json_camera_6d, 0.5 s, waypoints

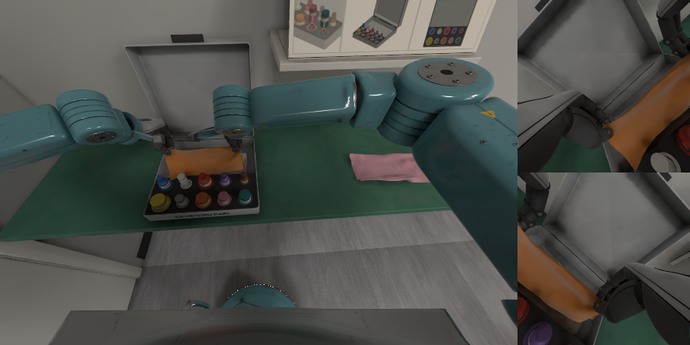R -67 -74 513, 0 58 81, -7 -81 58, 0, tips 17 41 122, 22 55 125, 4 55 124. L -266 -62 505, 0 58 82, 7 81 -58, 0, tips 17 -43 122, 22 -57 124, 4 -54 124. Base. Camera 488, 0 -59 -81
{"right": {"position": [-0.067, -0.074, 0.513], "rotation": [-0.998, 0.052, -0.043, -0.067, -0.812, 0.579], "gripper": 0.000, "thumb": [0.017, 0.041, 0.122], "index": [0.022, 0.055, 0.125], "middle": [0.004, 0.055, 0.124]}, "left": {"position": [-0.266, -0.062, 0.505], "rotation": [0.998, -0.059, 0.037, 0.070, 0.815, -0.576], "gripper": 0.000, "thumb": [0.017, -0.043, 0.122], "index": [0.022, -0.057, 0.124], "middle": [0.004, -0.054, 0.124]}, "base": [0.000, 0.000, 0.000]}

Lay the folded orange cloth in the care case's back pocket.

{"right": {"position": [-0.070, -0.083, 0.565], "rotation": [-0.998, 0.053, -0.043, -0.068, -0.843, 0.533], "gripper": 0.000, "thumb": [0.017, 0.055, 0.116], "index": [0.020, 0.043, 0.120], "middle": [0.005, 0.050, 0.122]}, "left": {"position": [-0.269, -0.071, 0.557], "rotation": [0.998, -0.055, 0.041, 0.068, 0.847, -0.528], "gripper": 0.000, "thumb": [0.017, -0.056, 0.117], "index": [0.021, -0.046, 0.120], "middle": [0.005, -0.050, 0.122]}, "base": [0.000, 0.000, 0.000]}
